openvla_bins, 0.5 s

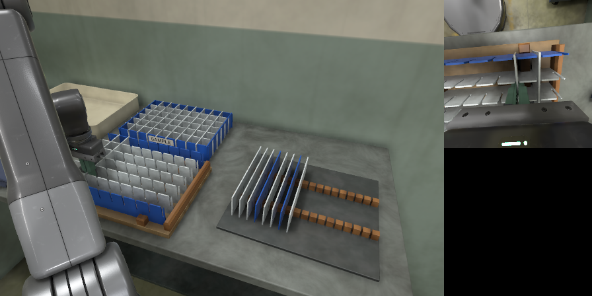R -387 77 884, 0 83 56, -94 -19 28, 2. Base. Camera 630, 0 -83 -56

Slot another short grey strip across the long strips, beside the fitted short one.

128 127 127 127 128 128 29 128 128 128
